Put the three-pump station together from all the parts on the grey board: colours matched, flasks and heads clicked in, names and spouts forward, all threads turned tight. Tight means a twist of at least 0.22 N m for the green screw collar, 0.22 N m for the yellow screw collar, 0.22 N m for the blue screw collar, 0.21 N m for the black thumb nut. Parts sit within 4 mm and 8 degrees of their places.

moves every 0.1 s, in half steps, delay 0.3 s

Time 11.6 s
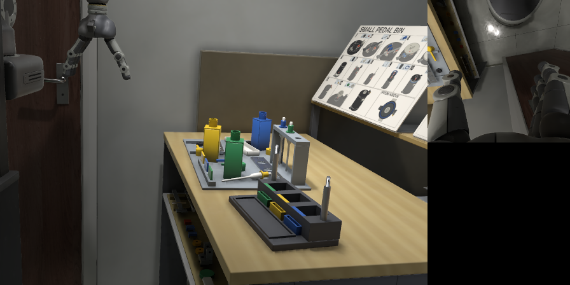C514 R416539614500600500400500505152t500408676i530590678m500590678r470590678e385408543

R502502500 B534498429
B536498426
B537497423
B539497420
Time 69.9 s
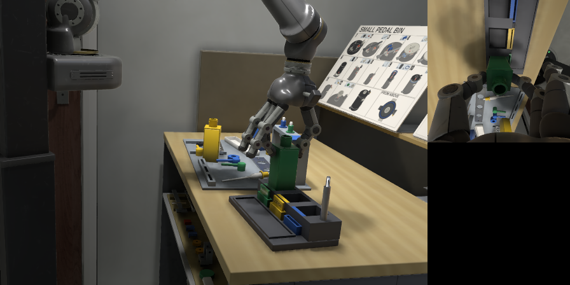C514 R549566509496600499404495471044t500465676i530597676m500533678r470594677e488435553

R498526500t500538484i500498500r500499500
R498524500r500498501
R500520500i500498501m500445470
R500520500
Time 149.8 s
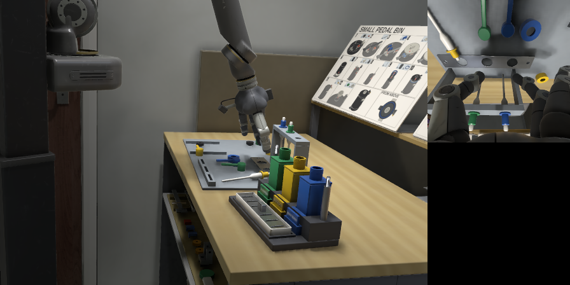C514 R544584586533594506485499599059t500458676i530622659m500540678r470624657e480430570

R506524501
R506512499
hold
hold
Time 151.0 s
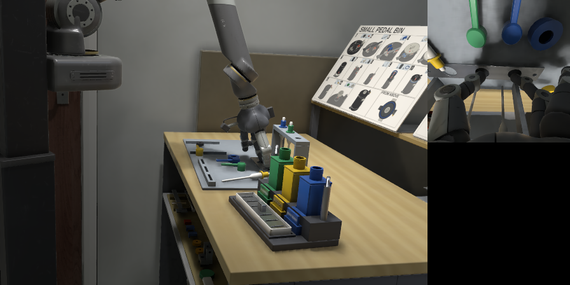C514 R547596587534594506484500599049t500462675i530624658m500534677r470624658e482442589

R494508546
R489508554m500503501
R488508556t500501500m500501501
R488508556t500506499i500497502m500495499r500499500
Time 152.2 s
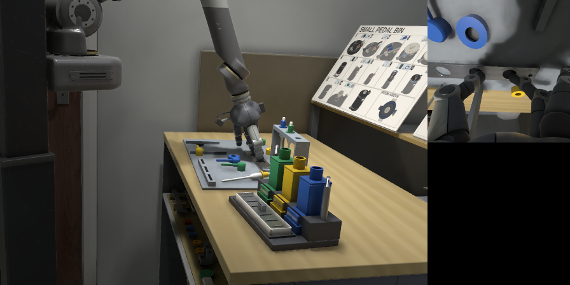C514 R542596612534594505484501599053t500458676i530624657m500535677r470619662e478443596

Rt500503500m500505501
Rr500503497
Rt500500499r500503497
Rm500504501
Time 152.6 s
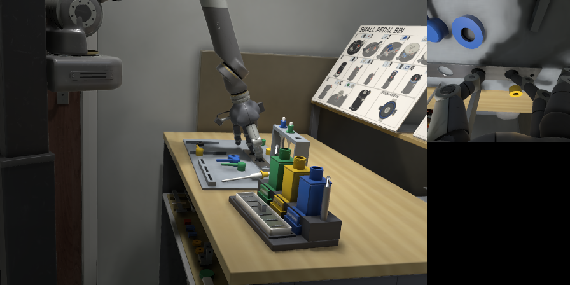C514 R542596612535594504483502599055t500459676i530625657m500538678r470621660e477442596

Rt500499500r500505496
R498502511
R496502521r500503497
R493502532m500503501
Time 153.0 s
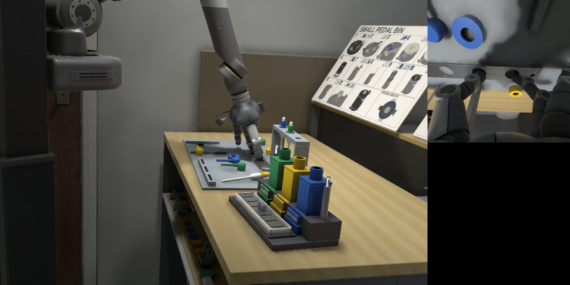C514 R542596612534594505483501599056t500460676i530625657m500539678r470622660e477442596

R490502539
R491502541
R490502539
R491502535
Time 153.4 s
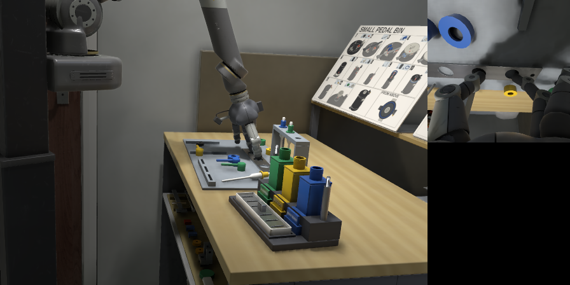C514 R541596618534594505484501599056t500459676i530625657m500539678r470625657e477443597

R491502526
R496494517
R498482509m500503501
R500468502
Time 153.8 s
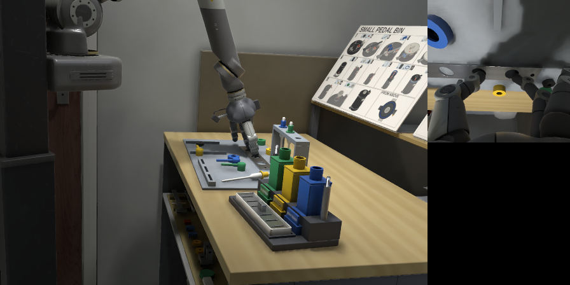C514 R539596625534594505484501599056t500459676i530625657m500539678r470625657e476444599

R500460500m500498500
R500466498m500497499
R500478500
R500488500
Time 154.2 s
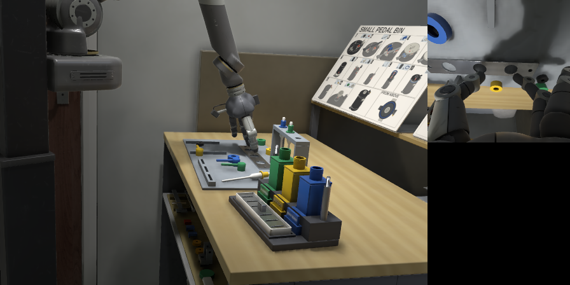C514 R539590626535594505484501599059t500459676i530625657m500541679r470625657e476439594

R500492500
hold
hold
hold
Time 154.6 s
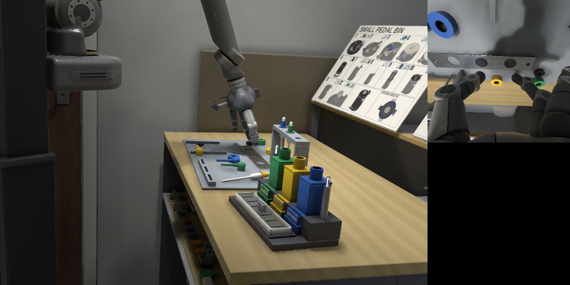C514 R539587626534594505483501599056t500459676i530625657m500539678r470625657e475437591

Rt500499500m500501500
Rt500490504m500510503
Rt500472505m500528504
Rt500461502m500541501
Rt500460497m500539497
hold
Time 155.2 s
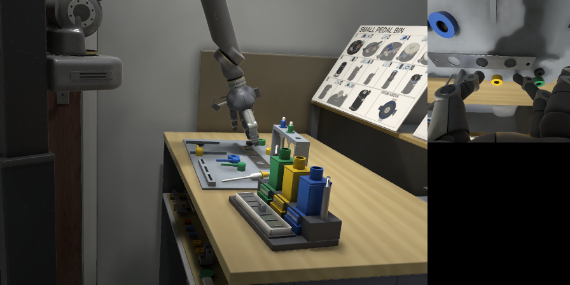C514 R539587626534594505484501599079t500448680i530625657m500551681r470625657e475437591

Rt500485496m500511497
Rt500493497
hold
R498494500t500504499m500495500
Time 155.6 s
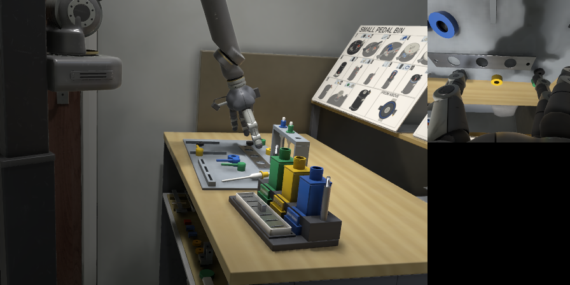C514 R539587626534594505484501599152t500411677i530625657m500589679r470625657e475437591

R494480499500502500500t500511500m500488500
R491470496503512503500t500511500m500489500
R495476489513538512500t500510499m500490499
R502490483518562518500t500507499m500490499
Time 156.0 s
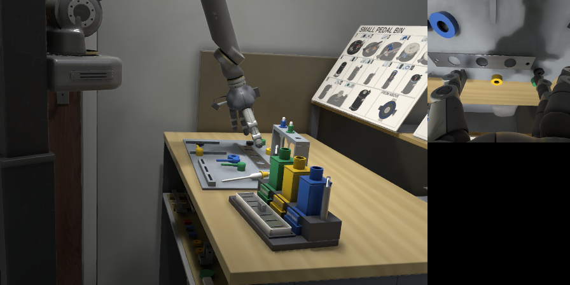C514 R539585626534594505484501599146t500414676i530625657m500583679r470625657e475435591

R508502482519576520500t500507500m500489500
R511508483519582522500t500506500m500488500
R510510481517584521500t500507500m500488500
R514510479513582522500t500508500m500488500
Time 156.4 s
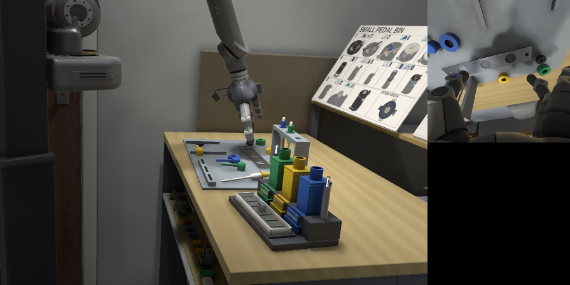C514 R539582622525597503526490596121t500425676i530625657m500569678r470625657e479434582

R512514481509582521500t500508500m500488500
R511514483506580519500t500508499m500488499e526528490
R509516486503568516500t500509500m500488494
R510516488503554512500t500509500m500488488
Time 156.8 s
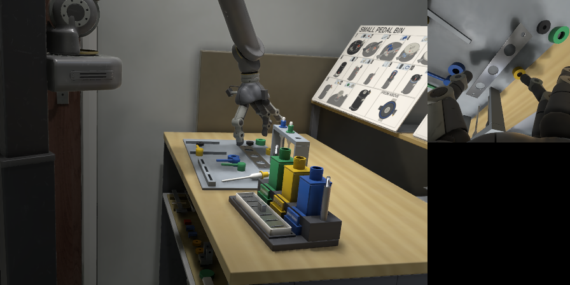C514 R541584618511599501580491559098t500433676i530625657m500554678r470625657e485439578

R505520493502534508500t500510500m500494492
R503518495499516504500t500510500m500496493
R502512498t500510498m500497494
R500506500500500500500t500511491
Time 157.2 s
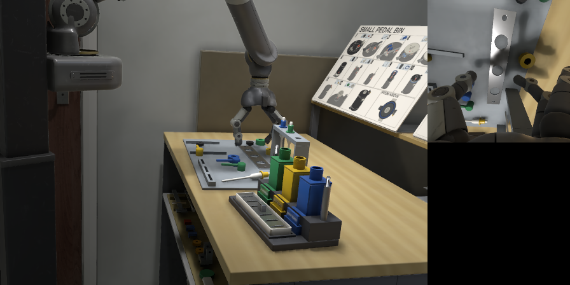C514 R542588616501600501598499521073t500443676i530625657m500539668r470625657e489444577

Rt500512486
Rt500512491m500494498r500499501
Rt500499500m500500501r500500501
Rt500500498m500501500
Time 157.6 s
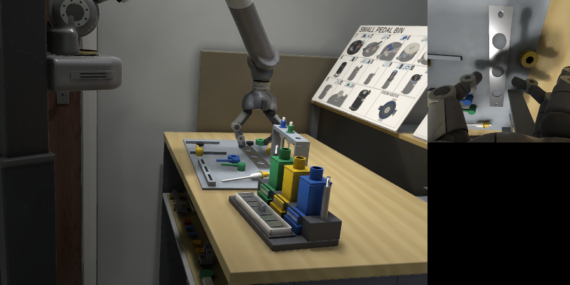C514 R542590615500600500598500519056t500457669i530625657m500536662r470625657e490446578

R500504500t500504497m500496499r500499501
R500516498t500511498i500496503m500484494r500496503
R500530498t500499500i500500499m500502501r500501499
R500540500t500497499i500501499m500505500r500504497
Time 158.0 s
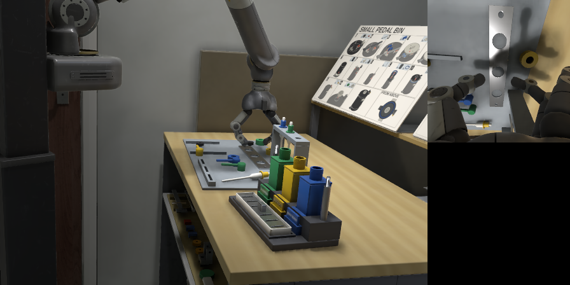C514 R542590615500600500598500519049t500462663i530625657m500534662r470624658e490446578

R500540500t500495497m500510503r500505496
R500532500i500501499
R500520500r500501499
R500510500
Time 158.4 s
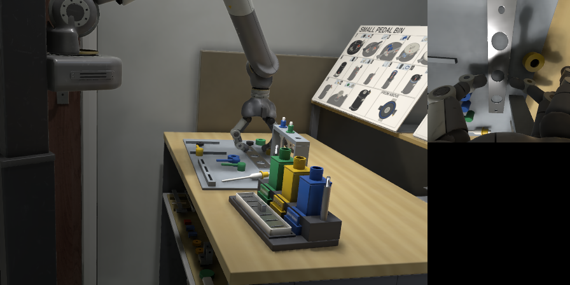C514 R542598615500600500598500519047t500463661i530625657m500533661r470624658e493451579

R500504500
hold
hold
Rt500506498m500496498
hold
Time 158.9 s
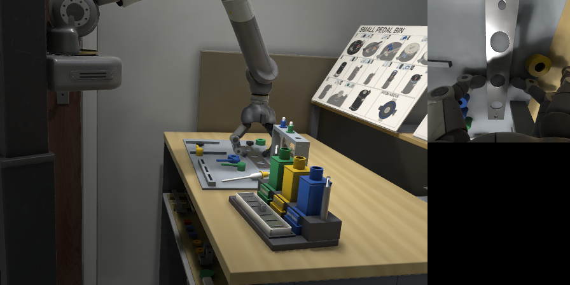C514 R542601615501600500598499519050t500462660i530624657m500535662r470625657e493453580

Rm500496498
Rm500494499
Rm500495500
Rm500495500
Rt500503499i500499501m500498499r500499501
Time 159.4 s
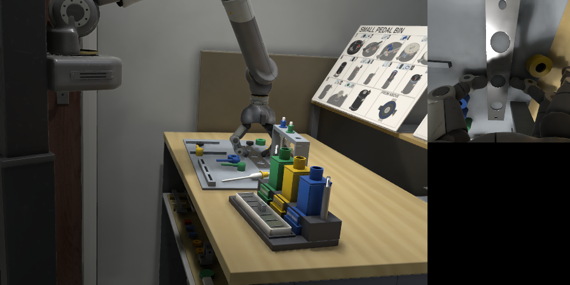C514 R542601615500600500598500519041t500467658i530624657m500531660r470625657e493453580

Rt500505499i500497503m500496498r500495504
Ri500495504r500494505
Rt500505499i500494505r500493506
Ri500493505m500495499r500493506
Rt500505498i500494505m500494498r500493505
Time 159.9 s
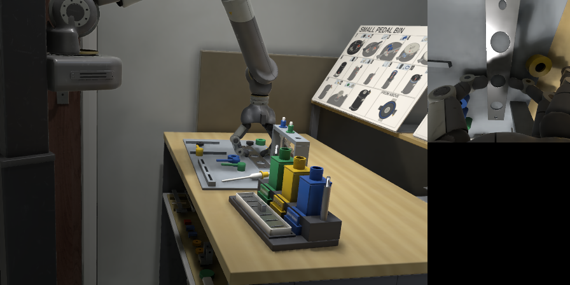C514 R542601615501600500598499519038t500468658i530623658m500529660r470622659e493453580

Rt500506498i500494505m500493498r500496503
R500496500i500494505r500497502
R500478500i500492505m500492497r500495503
R500454500t500507497m500490496
